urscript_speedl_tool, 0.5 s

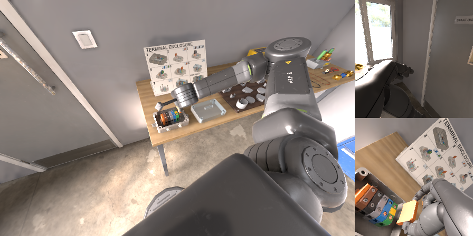R 10 444 447, 15 97 20, -35 -13 93, 27, tips 15 18 124, 15 75 125, 6 45 63, -10 42 56, -22 42 51. L -535 105 -60, -32 66 68, 94 33 12, 96, tips 15 12 123, 21 -106 124, 4 -106 125, -13 -107 122, -28 -104 102. Base. Head -32 50. Camera 554, 0 78 63, 100 -1 0

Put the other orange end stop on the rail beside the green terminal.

speedl(in_tool([0.020, -0.011, 0.066, 0.02, 0.12, -0.03]), a=5) # right
rq_move(223) # right
set_thumb([0.000, 0.000, 0.000]) # right
set_index([0.000, 0.000, 0.000]) # right
set_middle([0.000, 0.000, 0.000]) # right
set_ring([0.000, 0.000, 0.000]) # right
set_little([0.000, 0.000, 0.000]) # right
speedl(in_tool([0.001, 0.000, 0.000, 0.00, 0.00, 0.00]), a=5) # left
rq_move(0) # left
set_thumb([0.000, 0.000, 0.000]) # left
set_index([0.000, 0.000, 0.000]) # left
set_middle([0.000, 0.000, 0.000]) # left
set_ring([0.000, 0.000, 0.000]) # left
set_little([0.000, 0.000, 0.000]) # left
set_base([0.000, 0.000, 0.000])
set_head([0.00, 0.00])
